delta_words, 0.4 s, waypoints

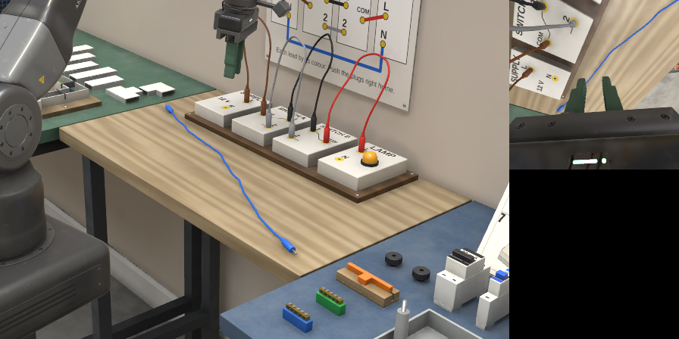R -29 507 1591, -9 100 2, -32 -1 -95, 23. Base. Camera 1473, 1 41 91, 100 -3 0

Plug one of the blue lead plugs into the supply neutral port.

R left 60 down 16 away 64 tipaway 8 cw 21 tipleft 13 B500500500
